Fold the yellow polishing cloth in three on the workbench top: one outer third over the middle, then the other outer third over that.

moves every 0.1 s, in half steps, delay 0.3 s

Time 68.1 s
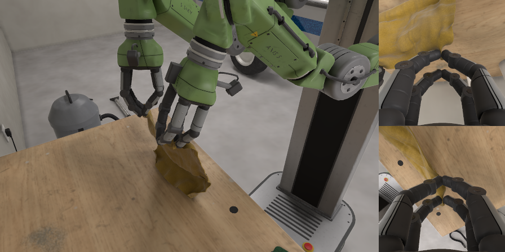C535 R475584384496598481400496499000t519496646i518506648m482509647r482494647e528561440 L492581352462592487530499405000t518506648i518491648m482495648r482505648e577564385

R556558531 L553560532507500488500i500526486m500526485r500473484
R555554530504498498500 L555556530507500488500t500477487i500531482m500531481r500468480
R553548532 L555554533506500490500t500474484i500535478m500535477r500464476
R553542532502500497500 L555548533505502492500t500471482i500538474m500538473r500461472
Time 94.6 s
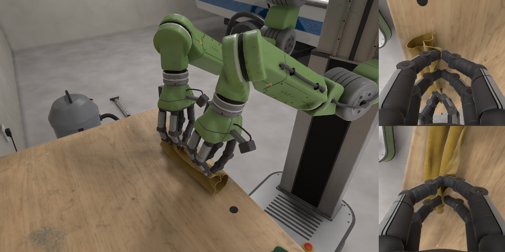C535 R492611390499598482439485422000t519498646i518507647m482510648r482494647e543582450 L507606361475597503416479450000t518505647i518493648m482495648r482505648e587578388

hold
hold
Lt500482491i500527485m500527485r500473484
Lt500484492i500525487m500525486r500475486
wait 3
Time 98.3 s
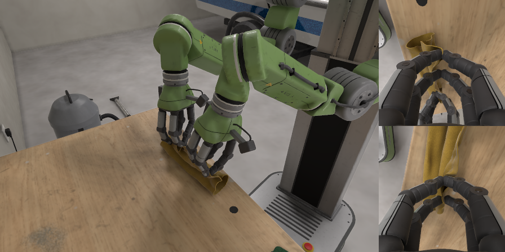C535 R491611390499598481438485423000t519498646i518507647m482510648r482494647e542582450 L507606361474597502417479449000t518506647i518494648m482495648r482505648e587578387

R480500487498508499500 L465500478501486503500t500475484i500536476m500536475r500463474
R479498489498506499500 L465498478501488503500t500472482i500539472m500539471r500460470
R480498490500506500500 L465498478501488503500t500469479i500542468m500542467r500457466
R483500489500506500500 L470498481501490503500t500468478i500544466m500544465r500456464
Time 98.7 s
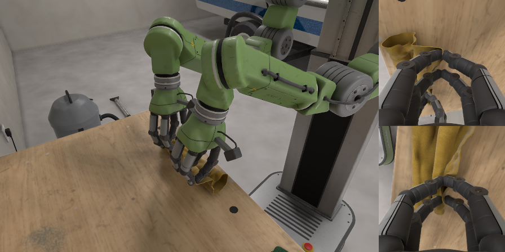C535 R487611386499598482434486426000t519498646i518507647m482510648r482494647e539581447 L498607356474597501422480441000t518506647i518494647m482495648r482504648e581573385

R491500492 L481498488
R502498501499498502500 L506494502500502500500
R515496510499494502500 L528488515500510500500t500473483i500537474m500538473r500462472
R523494512499492502500 L542488524500516500500t500479489i500529483m500530482r500470481
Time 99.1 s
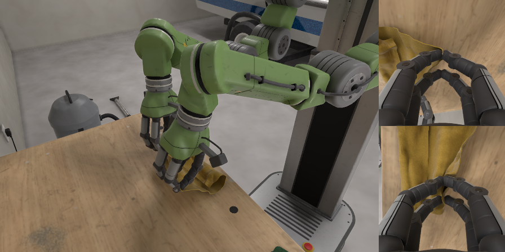C535 R482612384499598482430486429000t519498646i518507647m482510648r482494647e535580444 L490607351473596500427479434000t518505647i518494647m482495647r482504648e576565382

R525494513501490503500 L544490523498516499500t500481489i500528484m500528483r500471482
R523498512501488503500 L544494523499516497500t500477487i500532480m500532479r500467478
R520500513501488503500 L542498524499516497500t501474484i500536476m500536475r500463474
R519502512501486503500 L540504523498516499500t500472482i500539472m500539471r500460470
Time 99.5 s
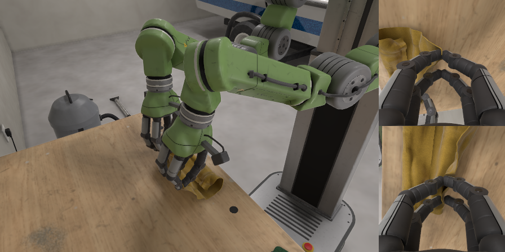C535 R483611385499598481433485428000t519498646i518507647m482510648r482494647e536580445 L493606353473596501424479438000t518506647i518494647m482495648r482504648e578568383

R519504512501484503500 L538508522497514498500t500469479i500542468m500542467r500457466
R517506511501484503500 L537512521497512498500t500468478i500543466m500544465r500456464
R515506510501486503500 L534516521497512501500t501470481i500541470m500541469r500458468
R512506507501488503500 L530520519497512501500t500476486i500534479m500534478r500466477
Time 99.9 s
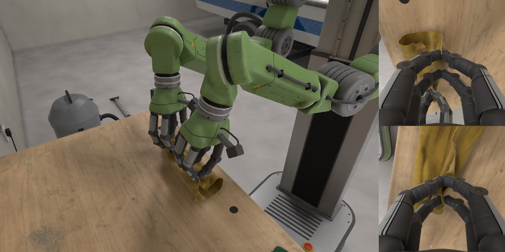C535 R487612387499598481440484422000t519498646i518507647m482510648r482494647e539582448 L501605358474596503418479447000t518506647i518494647m482495648r482504648e583574385

R508508505502490501500 L525522513497512501500t500482491i500525487m500526486r500474485
R506510502500492500500 L520524510498510499500t500483491i500524487m500524486r500475486
R505512503500492500500 L516524508498508499500
R503510502499494502500 L512524507498506499500
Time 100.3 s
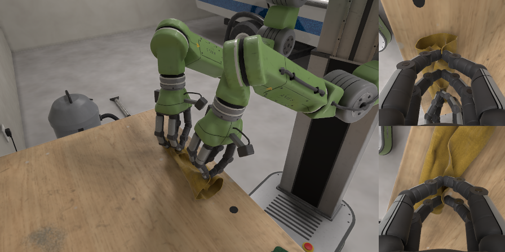C535 R490613389499598481449483416000t519498646i518507647m482510648r482494647e542583450 L509609362474597502413478456000t518505647i518494647m482495648r482504648e590582389

R503506502501496503500 L510520506498506499500m500525486
L507512504
R503498502500498500500 L504504500
R502498501 L503500499499500502500
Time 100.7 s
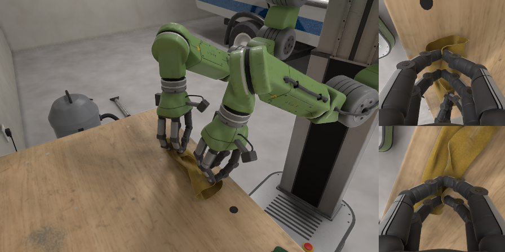C535 R490616390499598481453483413000t519498646i518507647m482510648r482494647e542585450 L511614363474597503411478461000t518505647i518494647m482495648r482505648e592585390

hold
hold
hold
hold
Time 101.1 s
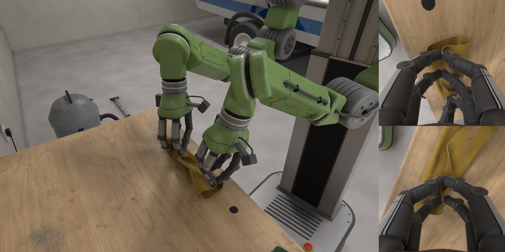C535 R491616390499598481454483413000t519498646i518507647m482510648r482494647e543585451 L512615364475597502410477462000t518505647i518494647m482495648r482505648e593586390

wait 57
R506504502504500500500 L505504503502502494500
R510508504507500500500 L508510505501502487500
R510510504509500501500 L508514505501502484500
R508510505507500500500 L510512504500502486500
L506506502501500491500
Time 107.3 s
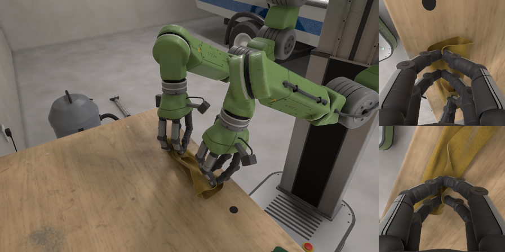C535 R491617390499599483454485413000t519498646i518507647m482510648r482494647e543585450 L512616364477597503409480463000t518505647i518494647m482495648r482505648e592586390

R503500502503500499500 L504500500500500496500
hold
hold
hold
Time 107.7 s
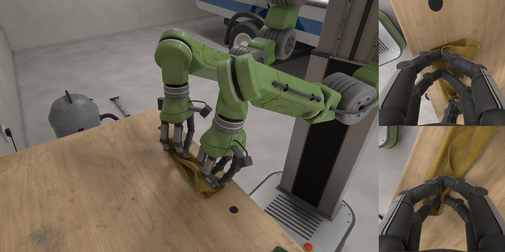C535 R492618391499599487454488412000t519498646i518507647m482510648r482494647e543584450 L513618364485599504408488464000t518505647i518494647m482495648r482505648e590583390

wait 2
R504496505t500527481i500460470m500458469r500541468 L506496502502500497500t500485492i500522488m500523487r500477487
R506494509501500498500t500511491i500477485m500474484r500524484 L510494504504500493500t500496496i500509494m500509493r500491493
R507494511t500488499i500504497m500501496r500495496 L511490505504500493500t500512499i500490499m500490498r500511498
R509494513501500498500t500478501i500518500m500515499r500481499 L514492504t500519500i500481500m500480499r500520499
R508494514i500520501m500518500r500478500 L516492505t500519500i500479500
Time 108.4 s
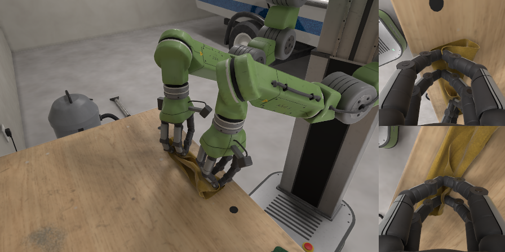C535 R492618391500599488454489412000t518498646i518507647m482510648r482494647e543584450 L514618365487599504407489464000t518506647i518494647m482495648r482505648e589582390

R510492514t500488501i500515502r500482502 L517494506t500510500i500487500
R510492514m500506501r500493501 L516492505i500495500
R511492516r500500501e508490510 L516494505r500502500e503502499
R510494518m500499500 L514494504t500499500
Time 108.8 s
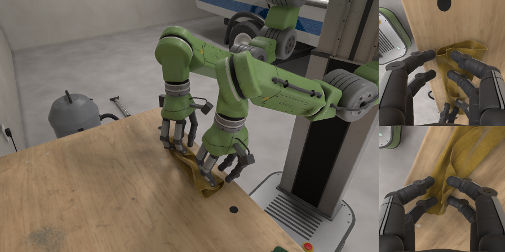C535 R493617393501599488454490412024t518479647i518519646m482520646r482480646e544583451 L516617365490599506407493463028t518523647i518479647m482479646r482520647e590581390

R512496519r500501500 L513496506i500501500
R513496520 L513496506
R513492520 L511492505
R511482516 L508482503
